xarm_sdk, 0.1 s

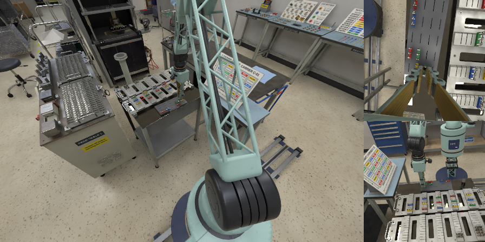R 787 -322 50, 0 0 -100, 100 0 0, 13. Camera 44 167 795, 53 -36 -77, -56 -83 0
arm.set_servo_cartesian([786.6, -321.7, 50.1, -179.7, 0.0, 90.3])
arm.set_gripper_position(61)

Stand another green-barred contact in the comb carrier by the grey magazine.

arm.set_servo_cartesian([786.5, -321.7, 50.7, -179.8, 0.1, 90.3])
arm.set_gripper_position(0)
